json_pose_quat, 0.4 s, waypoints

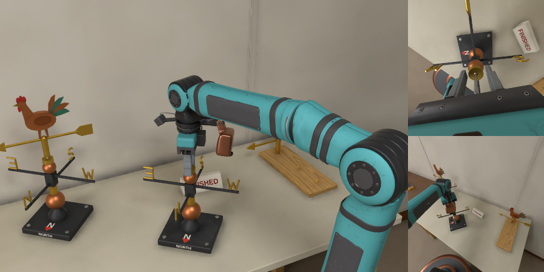R 528 1 234, 0 0 -100, 64 -77 0, 42. Camera -389 770 992, 65 -59 -48, -67 -74 -1
{"arm": {"position": [0.528, 0.001, 0.234], "rotation": [0.000, -0.940, -0.341, 0.000], "gripper": 0.042}}

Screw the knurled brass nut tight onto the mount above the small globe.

{"arm": {"position": [0.527, 0.001, 0.234], "rotation": [0.000, -0.638, -0.770, 0.000]}}
